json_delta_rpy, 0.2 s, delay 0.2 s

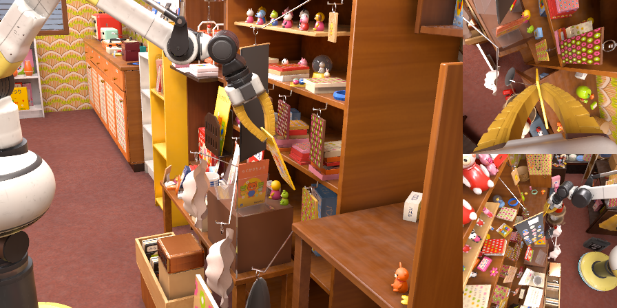R 270 -709 938, 22 -38 -90, 51 -74 44, 2. Camera -899 -1091 1295, 88 36 -31, 38 -92 0

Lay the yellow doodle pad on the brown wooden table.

{"arm": {"position": {"x": -7.2, "y": -42.5, "z": -14.4}, "rotation": {"roll": -2.5, "pitch": -2.1, "yaw": 0.2}, "grip": 0.00}}
